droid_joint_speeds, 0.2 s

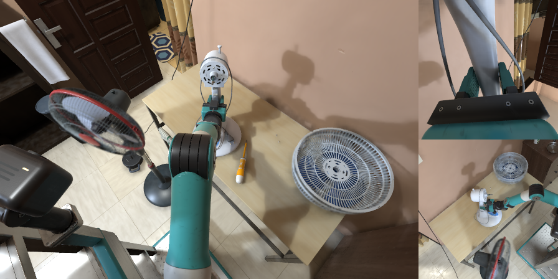R joints -42 49 96 3 -47 2, 742 348 945, 76 64 -15, -64 76 0, 40. Torso joints 604. Camera 359 -86 1589, 31 41 -86, 74 -67 -6

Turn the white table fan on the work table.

[0.00, -0.06, 0.01, 0.00, 0.05, -0.01, 1.00, 0.001]
